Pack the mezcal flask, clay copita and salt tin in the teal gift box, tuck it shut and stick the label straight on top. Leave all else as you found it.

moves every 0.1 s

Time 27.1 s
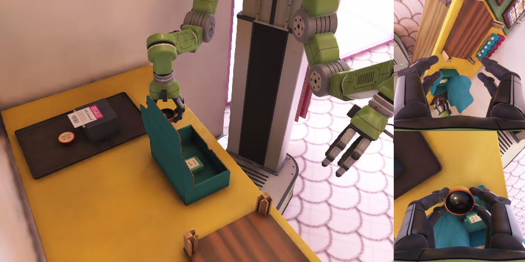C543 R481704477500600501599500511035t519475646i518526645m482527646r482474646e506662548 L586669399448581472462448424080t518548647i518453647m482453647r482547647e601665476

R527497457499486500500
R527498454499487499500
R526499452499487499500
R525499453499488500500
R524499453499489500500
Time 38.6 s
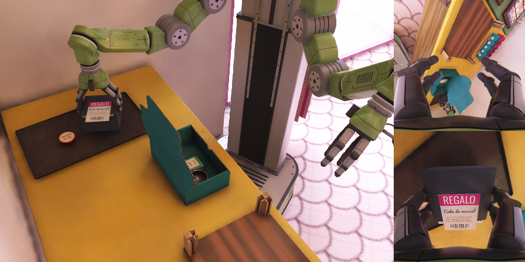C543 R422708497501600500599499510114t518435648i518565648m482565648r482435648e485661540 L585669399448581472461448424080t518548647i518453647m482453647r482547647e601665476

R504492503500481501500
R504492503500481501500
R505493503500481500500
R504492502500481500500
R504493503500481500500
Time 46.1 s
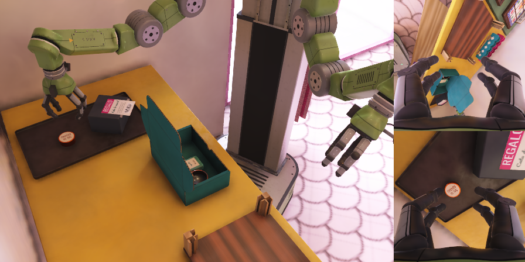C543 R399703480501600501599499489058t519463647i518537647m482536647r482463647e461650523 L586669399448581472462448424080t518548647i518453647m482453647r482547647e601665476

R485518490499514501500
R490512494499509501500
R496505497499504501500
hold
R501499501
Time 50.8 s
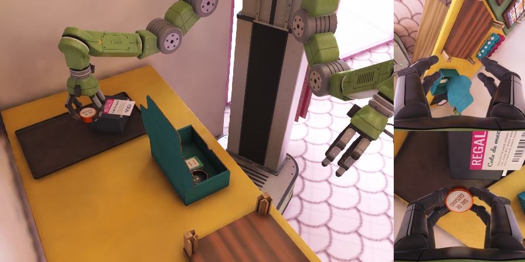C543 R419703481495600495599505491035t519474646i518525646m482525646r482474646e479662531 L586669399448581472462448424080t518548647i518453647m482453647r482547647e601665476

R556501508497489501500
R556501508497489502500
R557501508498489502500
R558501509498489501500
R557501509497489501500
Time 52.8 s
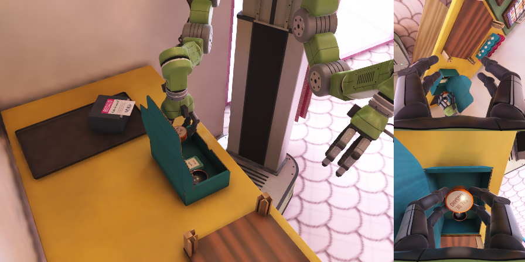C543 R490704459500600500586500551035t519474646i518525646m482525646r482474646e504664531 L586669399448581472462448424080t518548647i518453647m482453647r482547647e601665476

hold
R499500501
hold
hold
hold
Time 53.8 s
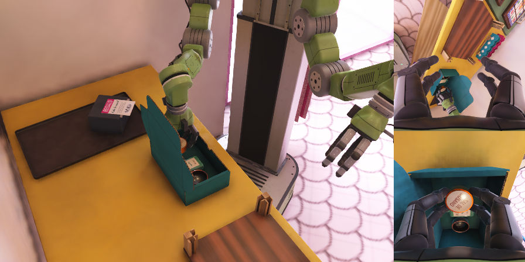C543 R490718459500600501587500550035t519474646i518525646m482525646r482474646e505669533 L586669399448581472462448424080t518548647i518453647m482453647r482547647e601665476

R500528502
R500522502
R500515501t500511497i500483495m500483495r500517495
R499507501t500504499i500494499m500494499r500506499
R500502501t500499500i500501500m500501500r500499500
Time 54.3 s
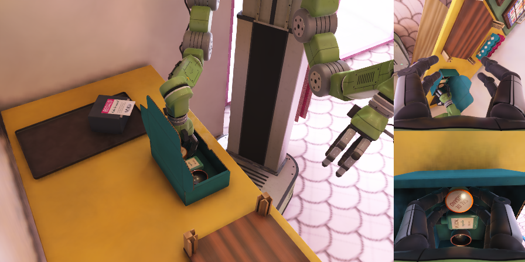C543 R490727459500600500587500550036t519473646i518526646m482526646r482473646e505672534 L586669399448581472462448424080t518548647i518453647m482453647r482547647e601665476

R500500501500500500500t500499500i500501500m500501500r500499500
Rt500498500i500501500m500502500r500499500
Rt500498500i500502500m500502500r500498500
Rt500496500i500504500m500504500r500496500
hold
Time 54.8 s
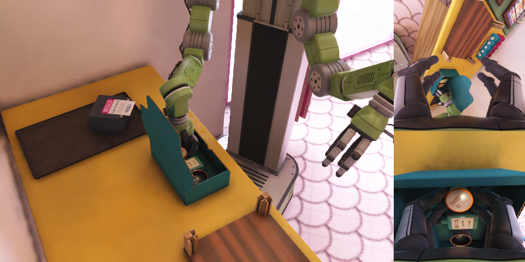C543 R490727459500600500587500550044t519469646i518530646m482530646r482469646e505672534 L586669399448581472462448424080t518548647i518453647m482453647r482547647e601665476

Ri500503500m500503500
Ri500502500m500502500
Rt499499500i500502500m500502500r500499500
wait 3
R500487501
R500473501
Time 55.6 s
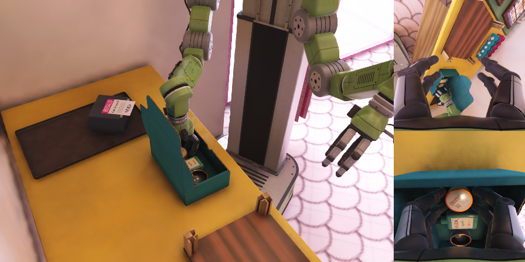C543 R490725459500600500587500550049t518467646i518533646m482533646r482467646e505672534 L586669399448581472462448424080t518548647i518453647m482453647r482547647e601665476

R499460501
R500456501
R500461501
R500471501
R499484501
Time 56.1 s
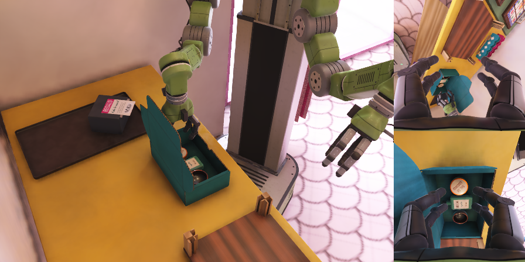C543 R490706459500600500587500550049t518467646i518533646m482533646r482467646e504666532 L586669399448580472462448424080t518548647i518453647m482453647r482547647e601665476

hold
hold
hold
R500499501
R500495501e500493500 L500495502e500496499
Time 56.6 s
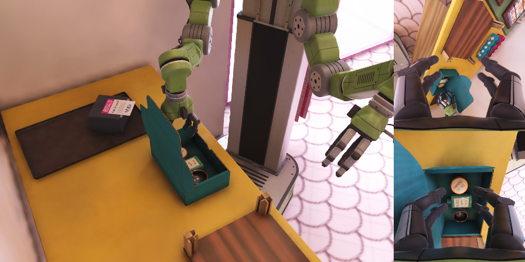C543 R490705459500600500587500550049t518467646i518533646m482533646r482467646e504665531 L586669399448581472462448424080t518548647i518453647m482453647r482547647e601665476

R500489501e500486500 L500488501e500489499
R500481501e500480500 L500480501e500481500
R500475502e500476500 L499475502e500476500
R500470501e500473499 L500470502e500472499
R500471502e500473499 L500470502e500472499
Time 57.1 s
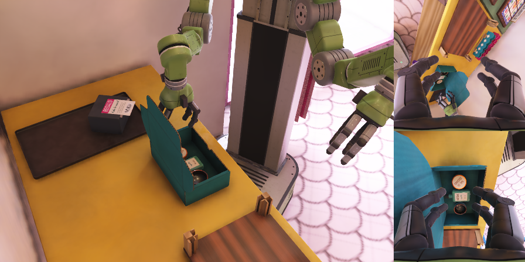C543 R490693459500600500587500550049t518467646i518533646m482533646r482467646e504654531 L586657399448581472462448424080t518548647i518453647m482453647r482547647e601654476

R500473501e500474499 L500472502e500474499
R499476501e500476499 L499475501e500476499
R499477501e500477499 L500476501e500477499
R500478501e500478500 L500477501e500478499
R500480501e500479500 L500479502e500480500
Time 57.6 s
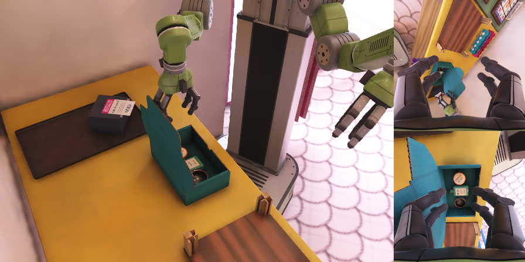C543 R490680459500600500587500550049t518467646i518533646m482533646r482467646e504641531 L586645399448581472462448424080t518548647i518453647m482453647r482547647e601642476

R500485502e500483501 L500485502e499484501
R500492502e500491501 Le499491501
L499497501
hold
hold
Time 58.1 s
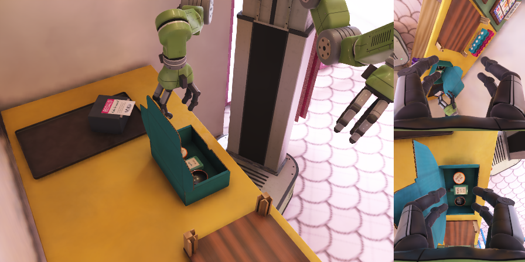C543 R490678459500600500587500550049t518467646i518533646m482533646r482467646e504637531 L586642399448581472462448424080t518548647i518453647m482453647r482547647e601637476

hold
hold
B499505494
L500499502 B497515482
B494526468
B492536456
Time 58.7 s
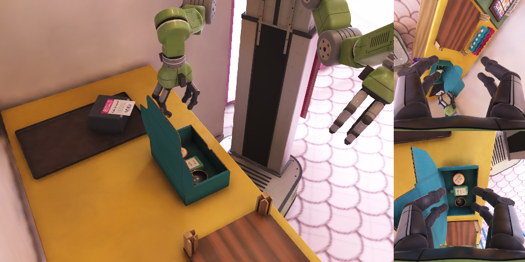C543 R490678461501600500589499546049t518467646i518533646m482533646r482467646e509637532 L582642397447581474458448426080t518548647i518453647m482453647r482547647e603637472

B491545446
B491553437
B490556432
B490558430
B490556432
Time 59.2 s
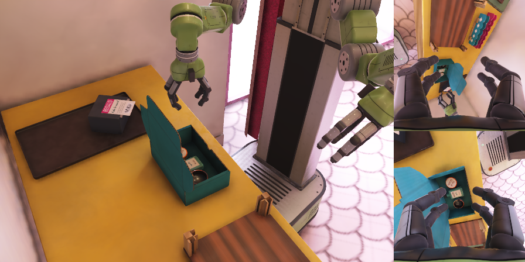C543 R499677467500600500597500524049t518467646i518533646m482533646r482467646e532637533 L575642383442580487442448437080t518548647i518453647m482453647r482547647e610637453

B491552437
B492546444
B493539453
B494528465
B496517479
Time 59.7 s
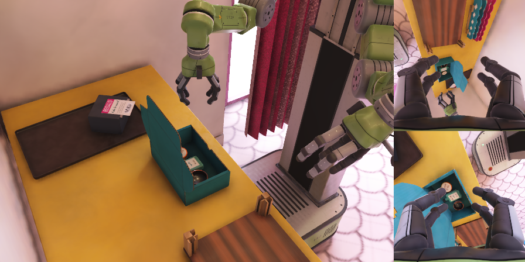C543 R505677470500600501600500505049t518467646i518533646m482533646r482467646e551637529 L564642374441580498431448449080t518548647i518453647m482453647r482547647e612637437

hold
hold
R499500503
hold
hold
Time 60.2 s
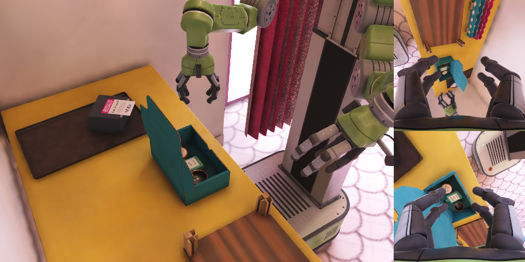C543 R505678472500600500600500504049t518467646i518533646m482533646r482467646e552637529 L562642375441581499430448450080t518548647i518453647m482453647r482547647e612637435

hold
hold
hold
hold
R485496504497495499500m500499500r500501500 L489504508501500497500t500499500i500501500m500501500r500499500
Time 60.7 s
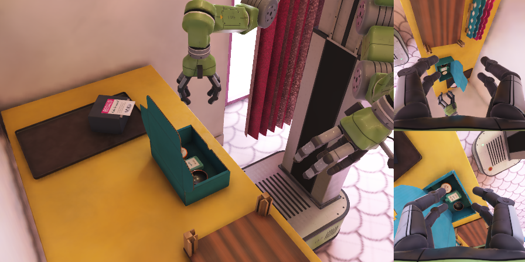C543 R506678471500600500600500504049t518467646i518533646m482533646r482467646e552637529 L563642374441580499431448450080t518548647i518453647m482453647r482547647e612637435

R471492506495490499500t500506500i500494500m500494500r500506500e492499498 L477510512502501495500t500493500i500507500m500507500r500493500e491498505
R458489507492487498500t500511500i500489500m500488500r500511500e477492496 L467516516503501493500t500488500i500512500m500512500r500488500
R452488507491484497500t500511500i500489500m500488500r500511500 L461519519504501491500i500512500m500512500r500488500
R448486507491483498500t500501500i500497500m500496500r500504500 L458520520504501490500t500490499i500512500m500512500r500488500
R448487507491483498500t500507498i500488497m500488497r500512497e480493497 L458520520504502491500t500488500i500512500m500512500r500488500e480495501
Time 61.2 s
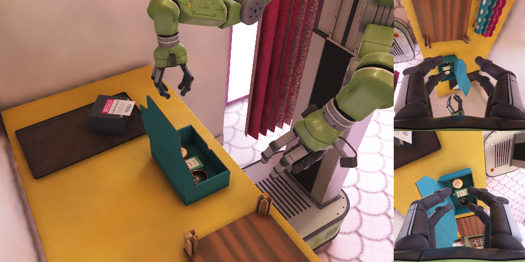C543 R484672473506599488596498529029t518478646i518523646m482522646r482478646e539632526 L546651382453588505423462448054t518536647i518465647m482465647r482535647e605637437

R450493503491484498500t500502500i500497500m500498500r500502500e460486494 L459520521504502491500t500488500i500512500m500512500r500488500
R453501498492486498500t500505499i500493498m500493498r500507498e459483492 L459520521504501491500t500488500i500511500m500511500r500489500
R462508493494490499500t500498502i500502502m500503502r500497502 L458520521504501491500t500493498i500511497m500511497r500489497
R474512490495493500500t500502500i500497500m500496500r500504500 L458520520504501491500t500498500i500502500m500502500r500498500
R487508492t500507498i500489497m500489497r500511497 L459520520504501491500t500497499i500504499m500504499r500496499
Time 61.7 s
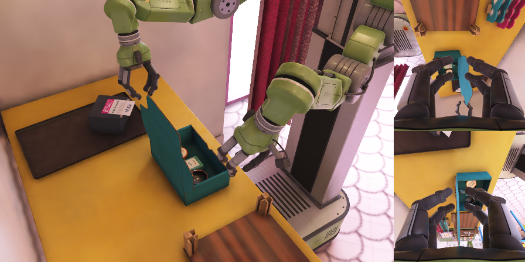C543 R462674471514597478587499550022t518480646i518518646m482518646r482482646e521625522 L524663392469594514417480448024t518521646i518481645m482481645r482519645e591635435

Rt500500501i500502501m500502501r500498501 L460520520504501491500t500489497i500514496m500514496r500486496
Rt500497501 L460519520503502491500t500498500i500502500m500502500r500498500
Rm500509502 L462518519503502492500t500503502i500496502m500496502r500504502
L468515516503501494500t500506502i500492503m500492503r500508503
L476511512502500496500
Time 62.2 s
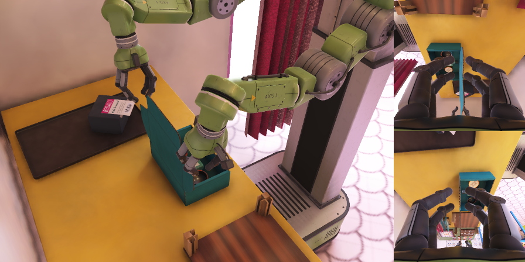C543 R461675470513597477587500550023t518480646i518519647m482519647r482481647e520625522 L504673402486597521413498450022t518519647i518482646m482482646r482518646e574629432

Rr500499500 L488505506501500498500
L497500502
R502499501
hold
hold
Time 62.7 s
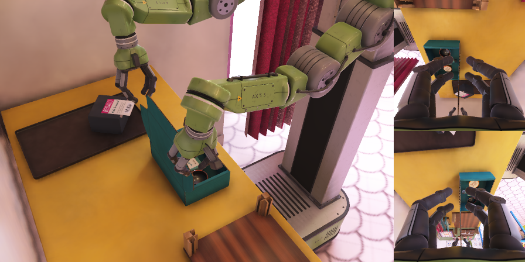C543 R462675470513597477587500550024t518480646i518520647m482520646r482480647e520625522 L500675403487597522413500450023t518520646i518481647m482481647r482520647e571628432

hold
R504513497 L499514502
R507527494t500502500i500497500m500497500r500503500 L498528505t500498500i500503500m500503500r500497500
R508531494t500504500i500495500m500495500r500505500 L498531507t500495500i500505500m500505500r500495500
R505524494t500504500 L499525506i500504500m500504500r500496500
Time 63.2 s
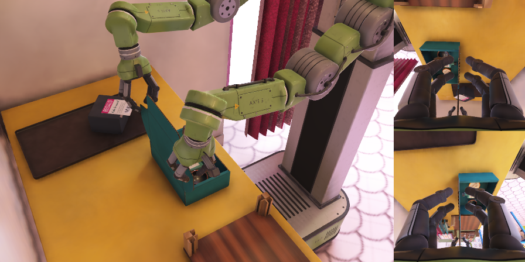C543 R463684468513597478587500550020t518482646i518518647m482518647r482482647e522628522 L499684405488597523413501450019t518518646i518483647m482483647r482517647e572630433

R503514497500500501500t500503499i500495498m500496498r500505498 L500514504t500495498i500508497m500508497r500492497
Rt500508497i500488495m500488496r500512495 L501505502t500499500i500501500m500501500r500499500
Rt500501500i500498499m500498500r500503499 L501499501
Rt500504499i500493498m500494498r500507498 Lt500500501i500500501m500500501r500500501
Rt500500502i500502503m500502503r500495503 Lt500496501i500504501m500504501r500496501
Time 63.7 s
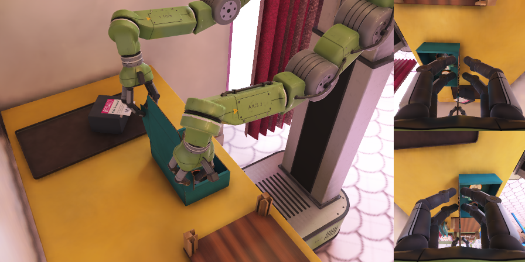C543 R464687467513597478587500550006t518487645i518509644m482510645r482490644e522629521 L499687405487597522413500450013t518515646i518486646m482486646r482514646e572631434

Rt500502501i500500502m500499502r500495502
Rt500502501i500505502 Lt500495500i500505500m500505500r500495500
Rt500504501m500496501 Lt500494500i500506500m500506500r500494500
Rt500504500m500495500 Lt500494500i500506500m500506500r500494500
Rt500505500m500495500 Lt500499499i500502499m500502499r500498499
